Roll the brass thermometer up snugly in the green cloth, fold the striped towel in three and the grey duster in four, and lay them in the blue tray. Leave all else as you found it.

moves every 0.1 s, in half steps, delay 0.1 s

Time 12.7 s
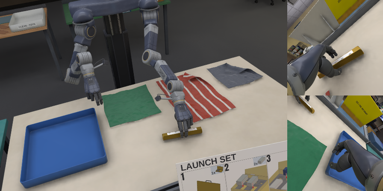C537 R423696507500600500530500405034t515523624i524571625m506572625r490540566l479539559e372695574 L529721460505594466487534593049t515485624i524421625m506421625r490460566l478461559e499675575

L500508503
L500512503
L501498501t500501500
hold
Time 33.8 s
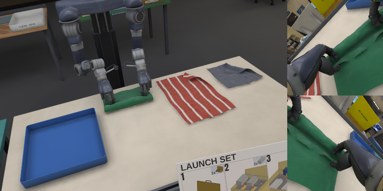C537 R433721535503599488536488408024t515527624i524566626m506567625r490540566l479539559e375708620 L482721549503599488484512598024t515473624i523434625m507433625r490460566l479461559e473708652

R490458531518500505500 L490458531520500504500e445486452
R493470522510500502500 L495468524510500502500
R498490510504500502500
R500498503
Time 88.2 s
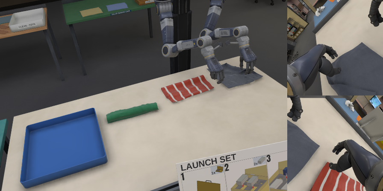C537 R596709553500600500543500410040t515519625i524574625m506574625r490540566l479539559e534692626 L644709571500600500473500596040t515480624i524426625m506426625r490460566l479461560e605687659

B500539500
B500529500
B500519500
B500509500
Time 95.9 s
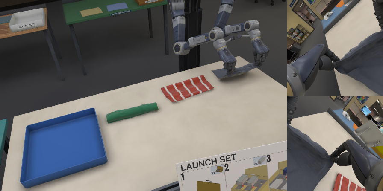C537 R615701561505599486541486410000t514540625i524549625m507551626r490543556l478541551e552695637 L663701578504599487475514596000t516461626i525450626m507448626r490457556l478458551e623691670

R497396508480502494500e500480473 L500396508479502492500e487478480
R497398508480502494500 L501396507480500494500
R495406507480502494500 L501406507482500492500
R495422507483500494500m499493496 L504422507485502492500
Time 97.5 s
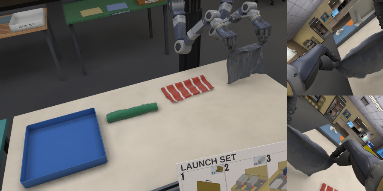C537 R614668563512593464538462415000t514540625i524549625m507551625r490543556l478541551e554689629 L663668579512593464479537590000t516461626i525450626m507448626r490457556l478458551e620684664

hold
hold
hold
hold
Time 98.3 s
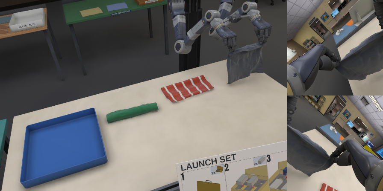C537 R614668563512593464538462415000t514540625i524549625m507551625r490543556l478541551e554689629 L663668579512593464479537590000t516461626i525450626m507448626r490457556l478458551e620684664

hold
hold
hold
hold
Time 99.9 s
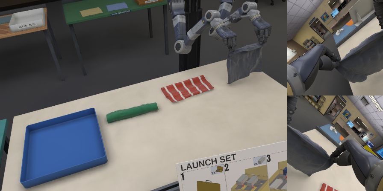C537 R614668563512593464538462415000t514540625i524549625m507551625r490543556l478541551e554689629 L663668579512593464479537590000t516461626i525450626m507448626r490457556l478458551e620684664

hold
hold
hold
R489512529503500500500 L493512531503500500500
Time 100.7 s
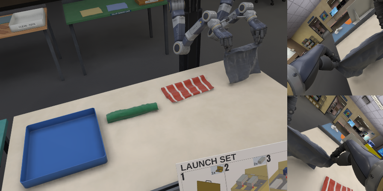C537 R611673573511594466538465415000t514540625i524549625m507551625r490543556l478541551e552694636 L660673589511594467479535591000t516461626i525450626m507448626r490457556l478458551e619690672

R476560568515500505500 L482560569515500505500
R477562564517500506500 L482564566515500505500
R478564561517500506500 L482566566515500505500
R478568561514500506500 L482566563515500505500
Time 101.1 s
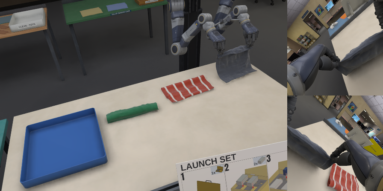C537 R606685588508597476539475411000t514540625i524549625m507551625r490543556l478541551e549702649 L654686604508597476478525594000t516461626i525450626m507448626r490457556l478458551e622699687

R479570560514500506500 L483568562517498504500
R482570549518500508500 L487572550520498506500
R489570529522500509500 L494572532524500508500e525512534
R502568490528500510500 L506568492528500510500e480492478
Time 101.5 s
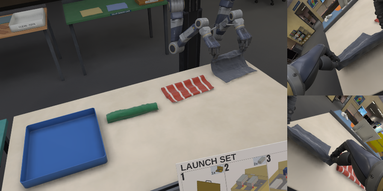C537 R601700600504599487539487409000t514540625i524549625m507552626r490543556l478541551e547707666 L650700617504599487477513596000t516461626i525450626m507448626r490457556l478458551e632706703

R513564458529500508500 L516562458529500508500e450478431
R513554450524500508500 L518554451522500507500e458476430
R512544459515500505500 L514544462515500505500e479482451
R506524480507500502500 L511524482
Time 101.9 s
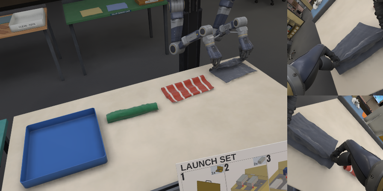C537 R603714595498600507540507408000t514540625i524549625m507552626r490543556l478541551e547706659 L652714611497600506477493597000t516461626i525450626m507448626r490457556l478458551e626703694

hold
L504500504500500500500
L503502503
hold
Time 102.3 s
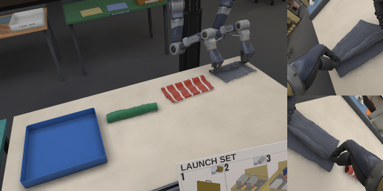C537 R604717593497599510540510409000t514540625i524550626m507552626r490543556l478541551e548705657 L653716609496600509477490597000t516461626i525450626m507448626r490457556l478458551e625702691

hold
L503500503
R500500500497498500500 L503500503499498499500
R509498486489494497500 L510500499489494494500
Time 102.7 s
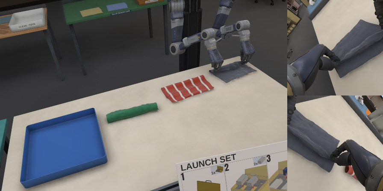C537 R604717592497599510540510409000t514540625i524550626m507552626r490543556l478541551e548705657 L653717609496599509477490597000t516461626i525450626m507448626r490457556l478458551e625702691

R521498473479488492500 L516500494478488491500
R524500467474486489500 L519500491474486489500
R524502467471486489500 L519500488474486489500
R523506463471490489500 L519504480472490488500
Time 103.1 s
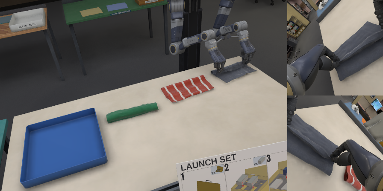C537 R608716587502600496546496411000t514540625i524549625m507552626r490543556l478541551e547706659 L655717606502600496470505595000t516461626i525450626m507448626r490457556l478458551e629705698

R521508461471494486500 L519508474471494486500
R518510464471498486500 L520512471471498486500
R514512471474500489500 L517512474475500488500
R508508482485500492500 L511508485485500492500
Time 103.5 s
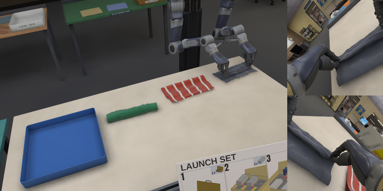C537 R613717578512596476549473417000t514540625i524549625m507552626r490543556l478541551e546707665 L660718600512596475467527590000t516461626i525450626m507448626r490457556l478458551e637708707

hold
hold
hold
hold
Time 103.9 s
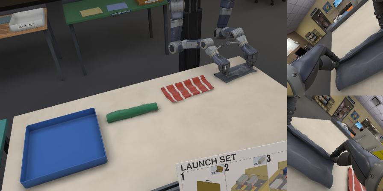C537 R615718575515594469548466419000t514540625i524549625m507552626r490543556l478541551e546707667 L661718597515594469468534588000t516461626i525450626m507448626r490457556l478458551e640708709

hold
R500510500514500506500 L506512500515500508500
R502520496528500515500e500484435 L506520497529500514500
R500520494533500518500e503478421 L503520497533500516500
R496516498533500516500 L500516500533500516500
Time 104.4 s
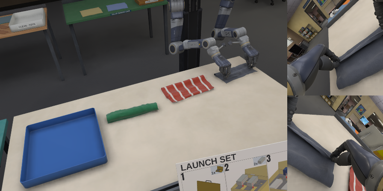C537 R615721575508598482550480416000t514540625i524549625m507552626r490543556l478541551e547706660 L661721597508598482466520592000t516461626i525450626m507448626r490457556l478458551e634706703

R495514507528500512500 L500514508528500512500
R494512511521500511500 L498512513521500508500
R495508510512500508500 L500508511513500505500
hold
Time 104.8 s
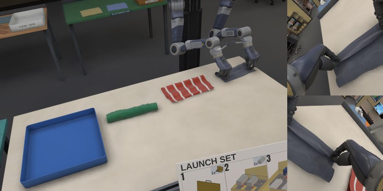C537 R614723577500600500551500414000t514540625i524549625m507552626r490543556l478541551e548702650 L660724599500600499465500594000t516461626i525450626m507448626r490457556l478458551e627702691

hold
hold
R500506500t502516495i498494498m499495497r500500501l500500501 L503504503t501484494i497506497m499506496
R500506497t501501498i500509501m499506499r500499502 L504506499t500499498i499494501m499494499r500501502l501502502e493496493
R502506496t501484500i501519501m500519500r500499505l501498505 L506506497t499515499i500482501m499481500r500502505l501503505
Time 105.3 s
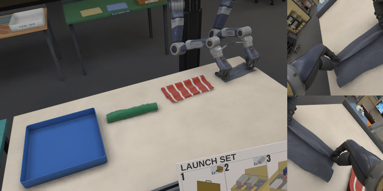C537 R614723577499600501551501414000t514540625i524549625m507552626r490543556l478541551e548702648 L660724599499600500465499594000t516461626i525449626m507448626r490457556l478458551e626702690

R502508496t501479500i500523501m500517500r500498505l501498508 L506504497t499522499i500480500m499483499r500502509l501502508
R504504496t500477499i500523497m500518500r500499504 L504502496t499523500i500478499m500482500
R504504496t500488499i498520497 L503504497t500512500i498481498m500489500
R504504496t500494499i498515497r500500502 L502502496t500503500i498486497m500495500r500500502
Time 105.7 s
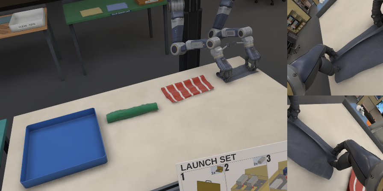C537 R614724575499600501551501414031t515523625i524568626m507570625r490541562l479539558e549701647 L661724598499600501465499594034t515479624i525431626m506430625r490460564l479461558e625701688

R504502499t500499500i498509498r500500502 L502502496i498490498
R503500497i500502500m500502501r500500502 L502502496i499497500
R504500496i501495502m500503501r500500502 L502500496i501505502m500499501
R504502496t500505500i501498502m500500501r500499502 L503500494t500494500i501502502m500500501
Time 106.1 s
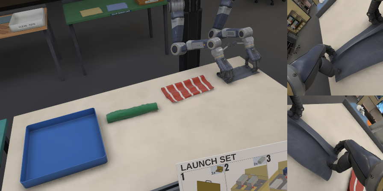C537 R615724574499600501551501414045t515518624i522583623m506574624r490541564l479539559e549701646 L661724597499600501465499594046t515482624i522417623m506426624r490460566l479461559e625700687

R502502496t500510499i501496501m500497500r500499500l500500498 L503502494t501489499i501504501m500502500r500500498l500500499
R502502496t501515498i500496500m500495499r500500497 L502502496t501485497i500504500m500505499r500500497l500500497
R502498496i500495500l501500497 L503498497t501489498i500505500l501500497
R503482497499500499500t500505499m500497500r500500497 L503482497t500496499i500503500m500503500r500500497
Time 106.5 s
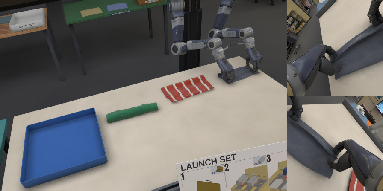C537 R615724573499600501551501414033t515526623i523578625m506572624r490540564l479539558e549700645 L662724595500600501465499594033t516473624i523422625m506428624r490460564l479461558e625700686

R501460499t500499500r500500497l501501498 L501462499497500500500t500501501r500500497l501499498
R500442503t499486502m500506502r500499503l500500502 L500442503t499514502m500494501r500500502l500500502
R498438504499500499500r500499503l500500504 L498438504r500500502l500500504
R498460504 L498460504
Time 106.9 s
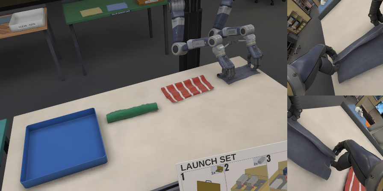C537 R616717572500600500551500414028t516529623i523575625m506570625r490540561l479540556e550699642 L662717594499600500465500594029t516471623i523425625m506430625r490460562l479460556e624698682

Rm500502500r500500502 Lr500500502l500500502
Lr500500502
Rt500499500r500501501l500499500
hold
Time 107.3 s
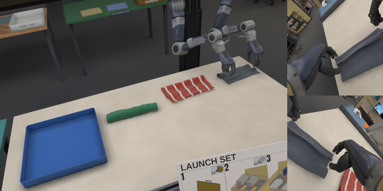C537 R616712573500600500551500414041t515519624i523575625m506575626r490540566l479540560e551698640 L662712595499600500465500594042t515482624i523425625m506425625r490460565l479461560e623697680

hold
hold
L500500500
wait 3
R496508520501504501500 L495510515501502499500
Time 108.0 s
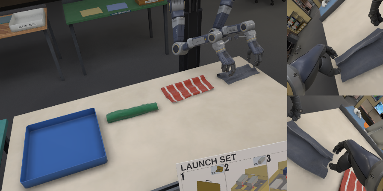C537 R616712573500600500551500414042t515518624i523575625m506575625r490540566l479539560e551698641 L662712595500600500465500594042t515482624i523425625m506425625r490460566l479461560e623697680

R493522534501506501500 L493522525503506500500
R494536532501504501500 L495536524e507516531
R496544520 L498546515e507514531
R498542507500502500500 L498542507500502500500
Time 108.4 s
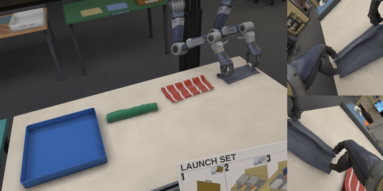C537 R615716578499600501549501413042t515518624i523575625m506575625r490540566l479539560e550701646 L661717598500600501468499595042t515482624i523425625m506425625r490460566l479461560e624699685

R499532501 L500530503
R500516503 L499516501
R500504503
L500500503
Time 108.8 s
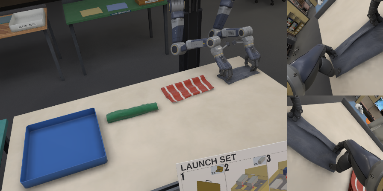C537 R614724579499600501548501412042t515518624i523575625m506575625r490540566l479539560e549702650 L661724599500600501468499595042t515482624i523425625m506425625r490460566l479461560e626701689

hold
R500496500 L501496501
R500472500 L500474503m500500501
R501448501500498500500 L499450501
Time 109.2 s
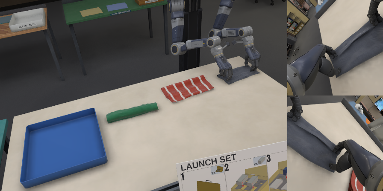C537 R614723578499600501548501412042t515518624i523575625m506575625r490540566l479539560e549702650 L661723599500600501468499595042t515482624i523425625m506424625r490460566l479461560e626701689

R507444499500492500500 L493444504500508500500
R513452496500484500500 L490452507500516500500
R514470495501476499500 L488470505499526499500
R516486494501470499500e494482470 L488486505499532499500
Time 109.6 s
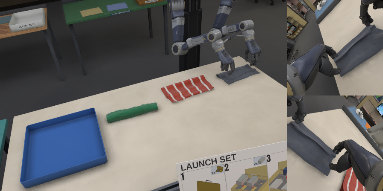C537 R616712578499600501555501417042t515518624i523575625m506575625r490540566l479539560e550699643 L659712599500600501477499597042t515482624i523425625m506424626r490460566l479461560e624699684

R517494492501468499500 L488494505499534499500
R517494492501468499500 L488494505499534499500
R517496492501466499500 L487496507499534499500e503498489
R519496491501466499500 L487496507499534499500e502496490
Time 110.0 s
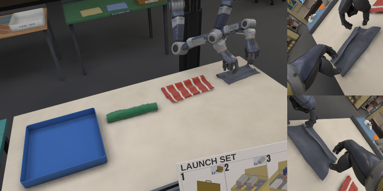C537 R620711576499600502574502433042t515518624i523575625m506575625r490540566l479539560e550696638 L657711600502600500502500600042t515482624i523425625m506424626r490460566l479461560e626699683

R519496491503468497500 L487496507499532499500
R519496491502468496500 L486498508499532499500
R519498491500468497500 L486498508499534499500
R519496494501468499500 L487496507501534499500
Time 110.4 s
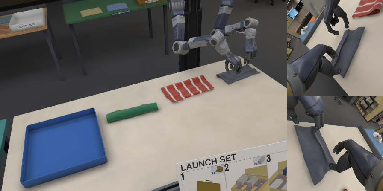C537 R624710573500600504589501454042t515518624i523575625m506575625r490540566l479539560e550691632 L654711601503600498528501596042t515482624i523425625m506424626r490460566l479461560e627699682

R519496494501468499500 L487496507501534499500
R519496491501468499500 L487496507499534499500
R519496491501468499500 L486498508499534499500
R519498491501466499500 L486498508499534499500
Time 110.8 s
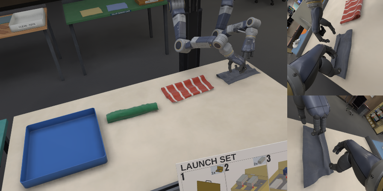C537 R628710571500600505597501477042t515518624i523575625m506575625r490540566l479539560e553686626 L651710602504600497552500585042t515482624i523425625m506424626r490460566l479461560e629698679

R520498492501466499500 L487496507499534499500
R517496492501470499500 L488496505499530499500
R510496496499482499500 L493498504500518500500
R503498500499494499500 L496498504
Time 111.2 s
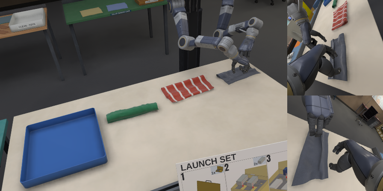C537 R632709569499600506600501500042t515518624i523575625m506575625r490540566l479539560e559678620 L648710603504600495570500571042t515482624i523425625m506424626r490460566l479461560e631697676

L497498503
hold
hold
hold
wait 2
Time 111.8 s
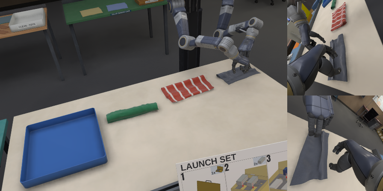C537 R633709569500600506600500501042t515518624i523575625m506575625r490540566l479539560e559677619 L648710603504600496571500570042t515482624i523425625m506424626r490460566l479461560e631697676

R498500504
hold
hold
hold
R515510513500486500500 L485512492500516500500e495494491
